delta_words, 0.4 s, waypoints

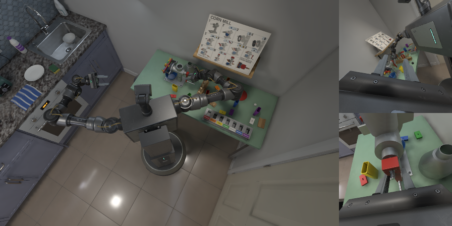R 102 1364 919, -69 63 36, 47 2 88, 33. L -501 1059 701, 100 0 -3, -2 74 -67, 41. Base. Camera 1489, -4 92 38, 100 5 0

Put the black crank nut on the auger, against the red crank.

R right 20 up 18 near 40 tipnear 7 tipright 5 L right 1 B500500500
